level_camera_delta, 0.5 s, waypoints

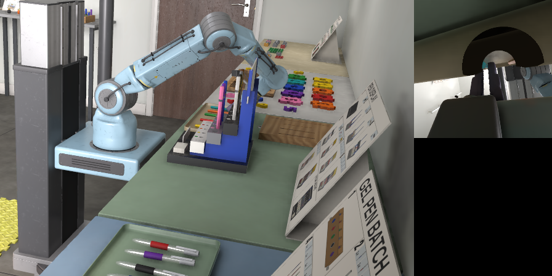R 132 475 1813, -70 69 20, -27 0 -96, 9. Base. Camera 494, 3 31 95, 100 -9 0

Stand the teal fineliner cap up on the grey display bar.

R500485500500500500492 B500500500
